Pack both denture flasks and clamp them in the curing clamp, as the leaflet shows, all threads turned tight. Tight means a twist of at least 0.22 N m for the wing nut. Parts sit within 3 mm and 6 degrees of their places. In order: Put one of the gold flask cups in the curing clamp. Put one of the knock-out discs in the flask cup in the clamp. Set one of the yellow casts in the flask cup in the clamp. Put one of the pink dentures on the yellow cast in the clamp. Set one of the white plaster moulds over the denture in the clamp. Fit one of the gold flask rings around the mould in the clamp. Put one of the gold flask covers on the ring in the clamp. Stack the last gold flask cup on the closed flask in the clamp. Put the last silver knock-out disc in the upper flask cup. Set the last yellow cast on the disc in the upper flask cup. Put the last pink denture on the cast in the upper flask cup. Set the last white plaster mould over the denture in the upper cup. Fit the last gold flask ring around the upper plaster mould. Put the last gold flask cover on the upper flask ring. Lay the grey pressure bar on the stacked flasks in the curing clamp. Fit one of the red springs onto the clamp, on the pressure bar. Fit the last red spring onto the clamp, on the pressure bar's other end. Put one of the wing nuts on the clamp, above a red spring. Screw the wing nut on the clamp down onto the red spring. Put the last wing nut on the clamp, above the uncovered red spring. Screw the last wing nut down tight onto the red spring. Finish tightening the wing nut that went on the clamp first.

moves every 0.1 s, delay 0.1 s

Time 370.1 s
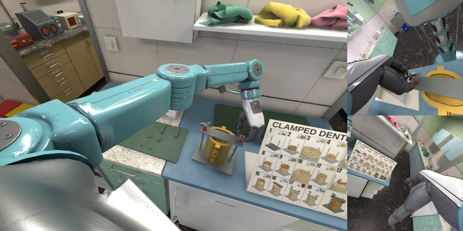C544 R626523198500600500564500577096t515488623i521606624m504606625e591526133 L565610338500600500473500596021t520471624i523433626m506438625e501552329 E540544

Lt495498499
Lt495498500
Lt496496499
L499500500500500500500t496494499i500504500m500501500
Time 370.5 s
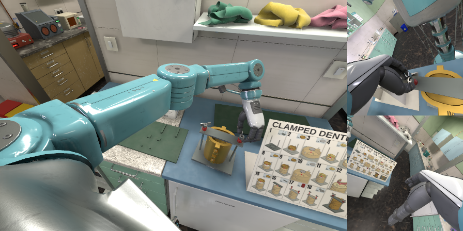C544 R626523198500600500564500577096t515488623i521606624m504606625e591526133 L565610338500600501474499596023t520473624i523433625m506436625e501552329 E540544

L499500500500493500500t496496499i500502500m500499500
L499500501499484500500t495500500i501500500m500497501
L499498502499474500500t496503500i501498500m500495501e463498522
L499495502500465500500t497503500
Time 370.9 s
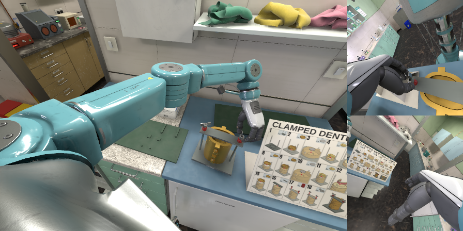C544 R626523198500600500564500577096t515488623i521606624m504606625e591526133 L564610338499600500463500593022t518472624i523434626m506435625e496553332 E540544

L499491502500458500500t498503500i500498500
L499488501500455499500i500499500e454483519
L498486501500456499500
L498487500500458499500e475469509
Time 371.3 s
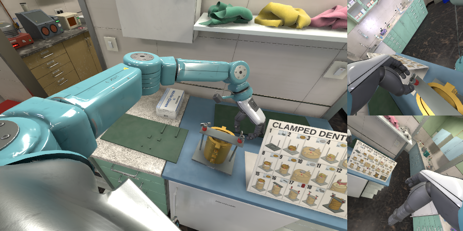C544 R626523198500600500564500577096t515488623i521606624m504606625e591526133 L564607339499600501423499564028t515475624i524432626m506432626e478548342 E540544

Re499499500 L499491499499461500500e486466503
L499496499499465500500e495468500
L499498499499467499500e503471497
L498501499499466500500
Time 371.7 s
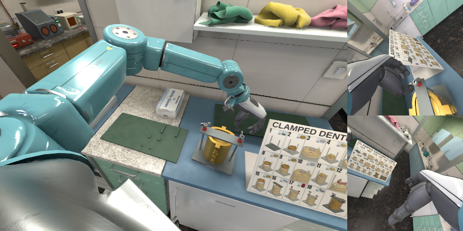C544 R626523198500600500564500577096t515488623i521606624m504606625e591526133 L563603339499600501401499511029t515475624i524431626m506432626e470535344 E540544

L499500500499464500500
L500500500500462499500
L500499500501458499500
L500499499500454500500e527500492
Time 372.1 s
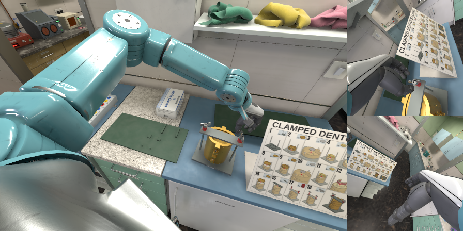C544 R626523198500600500564500577096t515488623i521606624m504606625e591526133 L562603339499600500411499455029t515475624i524431626m506432626e473530343 E540544

L499500499500452500500
L500500499500451500500e537500485
L499500498500452500500
L500500498500452500500
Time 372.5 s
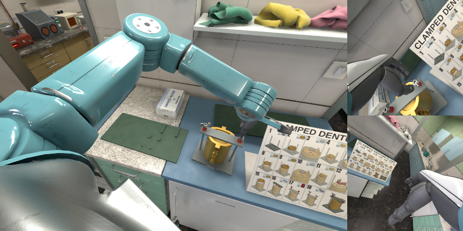C544 R626523198500600500564500577096t515488623i521606624m504606625e591526133 L562603338500600500459500409029t515475624i524431626m506432626e486531338 E540544

L500501497500452501500
L500501497500453501500e535510477
L500500498500456501500
L501500499501461500500
